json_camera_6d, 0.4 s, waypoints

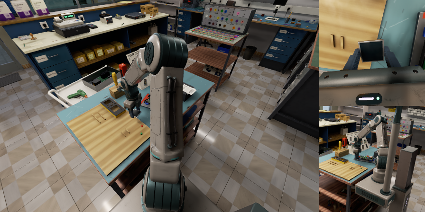R -148 39 830, 0 71 70, 44 -63 64, 54. Base. Camera 704, 0 -71 -70
{"arm": {"position": [-0.148, 0.039, 0.830], "rotation": [-0.896, -0.311, 0.315, 0.443, -0.630, 0.638], "gripper": 0.054}, "base": [0.000, 0.000, 0.000]}

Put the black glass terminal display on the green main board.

{"arm": {"position": [-0.069, -0.054, 0.919], "rotation": [-0.909, -0.295, 0.294, 0.416, -0.640, 0.646], "gripper": 0.051}, "base": [0.000, 0.000, 0.000]}
